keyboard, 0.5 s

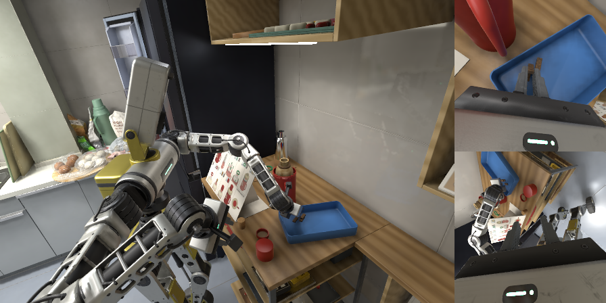R -59 463 442, 27 81 52, -37 59 -72, 42. L 217 750 800, 42 77 48, 75 0 -66, 12. Base. Camera 1630, -5 46 89, 99 12 0

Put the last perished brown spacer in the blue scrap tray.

L> f17 x12
